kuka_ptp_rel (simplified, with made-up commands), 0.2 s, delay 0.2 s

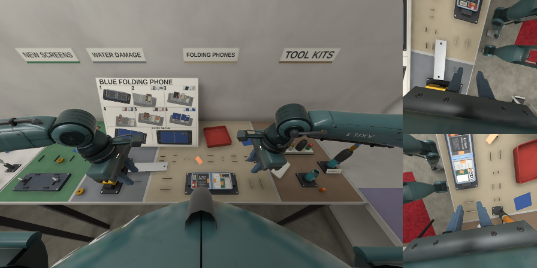R joints 89 58 -98 131 -98 76 -21, 352 -176 957, 8 12 -99, 99 8 9, 31. L joints 106 70 -115 137 90 -70 -25, 308 218 966, 0 -16 -99, -100 0 0, 32. Torso joints 429. Base. Head 0 46. Camera 110 0 1358, 69 0 -72, 0 -100 0

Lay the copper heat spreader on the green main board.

R: PTP_REL {A1 -3.01, A2 -11.65, A3 0.40, A4 -7.44, A5 -5.75, A6 1.97, A7 19.15}
L: PTP_REL {A1 2.44, A2 10.57, A3 3.50, A4 -0.38, A5 1.48, A6 -9.21, A7 -9.64}
